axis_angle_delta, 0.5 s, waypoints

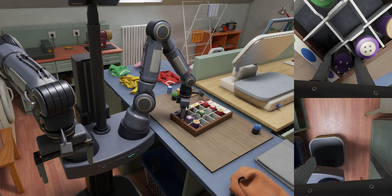R 370 -247 1136, 0 0 -100, 0 -100 0, 110. L 94 451 918, 0 0 -100, 75 -66 0, 44. Base. Camera 813 -304 1598, -71 49 -50, 55 84 4

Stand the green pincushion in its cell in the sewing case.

right position: 0.0 0.0 0.0
left position: -4.5 2.7 4.4; rotation: 0.03 -0.01 1.00 2.6; gripper: 5.4
base: 0.0 0.0 0.0
